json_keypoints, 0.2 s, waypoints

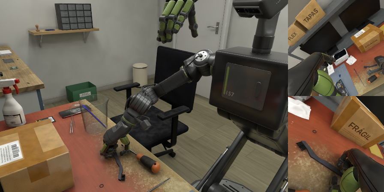R 528 -213 -5, 0 0 -100, 96 -28 0, 15, tips 17 26 106, 17 67 107, 6 43 74, -10 40 66, -22 39 60. L 425 -29 446, 0 0 -100, -100 0 0, 96, tips 15 12 123, 21 -106 124, 4 -106 125, -13 -107 122, -28 -104 102. Camera 820 345 510, -56 -73 -39, -80 61 0
{"right": {"points": [527.8, -213.1, 114.9, 510.9, -207.7, -5.0, 544.1, -217.5, -5.1], "thumb": [17.1, 25.8, 106.0], "index": [17.5, 67.4, 106.7], "middle": [6.2, 43.5, 74.4], "ring": [-9.9, 40.1, 66.1], "little": [-21.6, 38.8, 59.5]}, "left": {"points": [425.4, -28.9, 566.1, 367.2, -29.0, 446.2, 483.2, -28.9, 446.1], "thumb": [15.0, 12.0, 123.1], "index": [21.1, -105.6, 124.2], "middle": [4.0, -106.2, 125.3], "ring": [-12.5, -106.9, 121.5], "little": [-28.1, -104.4, 102.2]}}

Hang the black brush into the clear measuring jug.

{"right": {"points": [528.1, -213.0, 111.1, 513.7, -208.7, -8.8, 540.4, -216.6, -9.0], "thumb": [17.1, 30.8, 106.0], "index": [17.6, 61.3, 107.8], "middle": [6.2, 43.5, 74.8], "ring": [-10.0, 40.1, 65.7], "little": [-21.4, 38.7, 59.5]}, "left": {"points": [425.8, -28.3, 566.1, 367.7, -28.4, 446.2, 483.7, -28.4, 446.0]}}
